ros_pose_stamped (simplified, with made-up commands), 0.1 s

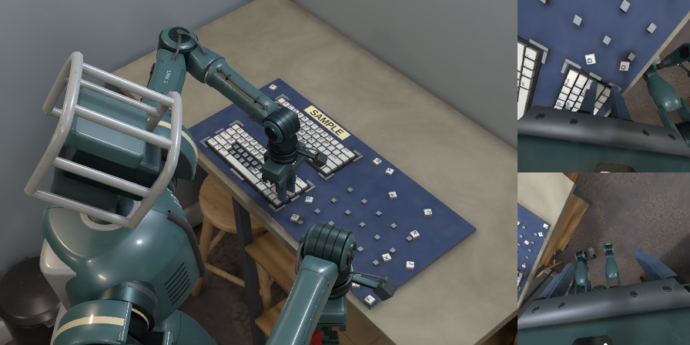R 390 -146 289, 0 0 -100, 0 -100 0, 110. L 297 362 52, 0 0 -100, -54 -84 0, 24. Base. Camera 385 -846 1395, -8 68 -72, 100 4 -7
right_pose: {position: {x: 0.3902, y: -0.1460, z: 0.2888}, orientation: {x: -1.000, y: 0.000, z: 0.000, w: 0.000}}
right_gripper: {position: 0.1100}
left_pose: {position: {x: 0.2972, y: 0.3615, z: 0.0516}, orientation: {x: 0.960, y: -0.279, z: -0.001, w: 0.000}}
left_gripper: {position: 0.0240}
base: {forward: 0.0000, left: 0.0000, turn_left: 0.000}

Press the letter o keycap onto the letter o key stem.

right_pose: {position: {x: 0.3902, y: -0.1460, z: 0.2886}, orientation: {x: -1.000, y: 0.000, z: 0.000, w: 0.000}}
left_pose: {position: {x: 0.3123, y: 0.3235, z: 0.0436}, orientation: {x: 0.973, y: -0.229, z: -0.001, w: 0.000}}
base: {forward: -0.0002, left: 0.0000, turn_left: 0.000}
